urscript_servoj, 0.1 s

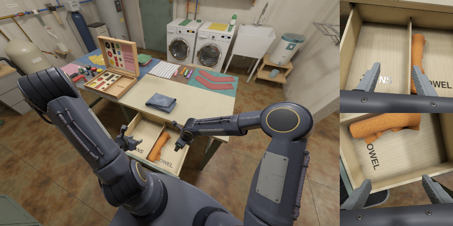R joints -22 58 24 104 -55 37 6, 372 109 881, 6 19 -98, 98 -20 2, 90. L joints 50 22 -17 147 -58 -43 -10, 285 368 887, 66 0 -75, 0 -100 0, 56. Torso joints 554. Base. Head 24 50. Camera 42 34 1564, 59 26 -77, 41 -91 0
servoj([-0.3790, 1.0099, 0.4143, 1.8208, -0.9682, 0.6378, 0.1068]) # right
rq_move(46) # right
servoj([0.8788, 0.3913, -0.3041, 2.5593, -1.0171, -0.7533, -0.1675]) # left
rq_move(125) # left
set_torso([0.554])
set_base([0.000, 0.000, 0.0000])
set_head([0.4206, 0.8716])

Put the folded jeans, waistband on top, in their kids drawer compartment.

servoj([-0.3204, 0.8881, 0.4174, 1.9166, -0.9255, 0.6451, 0.1241]) # right
